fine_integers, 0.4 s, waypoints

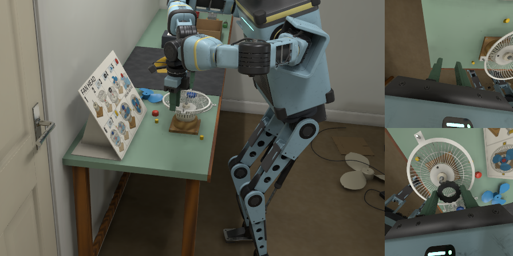R 390 26 186, 0 -1 -100, 89 -45 0, 53. L 464 259 208, 0 1 -100, -49 -87 -1, 31. Base. Camera 733 1821 991, -19 -86 -48, -98 18 6
38966,2608,18559,26721,16409,-91,5280,46375,25931,20801,-30348,7868,-34,3119,0,0,0

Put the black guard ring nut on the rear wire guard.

37945,4754,13012,24736,19302,-85,4280,46407,25879,20711,-30332,7904,-34,3119,4,3,0
